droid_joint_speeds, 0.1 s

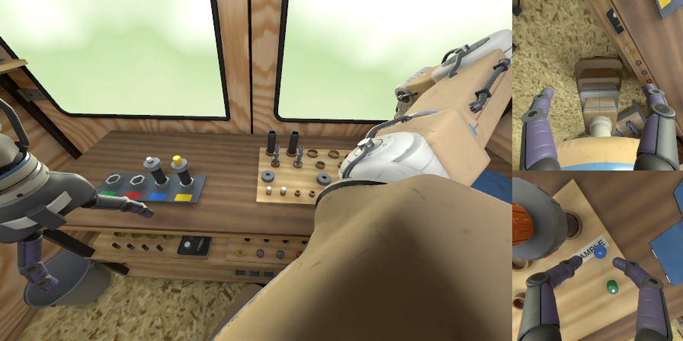R joints 41 113 -92 61 -45 33 -122, 5 -806 79, -1 -13 -99, -100 5 1, 43, tips 0 -30 145, 0 30 146. L joints 135 -11 -107 81 -71 45 -86, 347 -2 253, 0 0 -100, 0 -100 0, 126, tips 0 75 146, 0 -74 147. Torso joints 430. Base. Head -52 45. Camera 76 -69 541, 43 -55 -71, -79 -62 0

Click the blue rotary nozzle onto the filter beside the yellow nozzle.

[0.08, -0.11, -0.18, -0.08, 0.13, 0.00, 0.06, 0.65, 0.000, 0.000, 0.000, 0.000, 0.000, 0.000, 0.00, 0.00, 0.00, 0.00, 0.00, 0.00, 0.00, 0.00, 0.000, 0.000, 0.000, 0.000, 0.000, 0.000, 0.000, 0.000, 0.000, 0.00, 0.00, 0.00]
